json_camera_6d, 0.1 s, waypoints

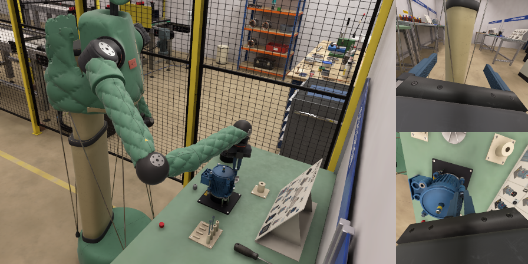R 186 171 1502, -7 88 47, 100 8 1, 10. L -478 -7 2138, -51 34 -79, -86 -20 47, 110. Base. Camera 1036, 7 -88 -47
{"right": {"position": [0.186, 0.171, 1.502], "rotation": [0.025, -0.471, 0.882, 0.997, 0.078, 0.013], "gripper": 0.010}, "left": {"position": [-0.478, -0.007, 2.138], "rotation": [0.001, -0.917, -0.398, -0.860, -0.204, 0.469], "gripper": 0.110}, "base": [0.000, 0.000, 0.000]}

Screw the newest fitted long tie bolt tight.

{"right": {"position": [0.186, 0.171, 1.501], "rotation": [0.037, -0.469, 0.882, 0.996, 0.084, 0.002], "gripper": 0.000}, "left": {"position": [-0.477, -0.007, 2.138], "rotation": [0.003, -0.919, -0.395, -0.860, -0.204, 0.468], "gripper": 0.110}, "base": [0.000, 0.000, 0.000]}
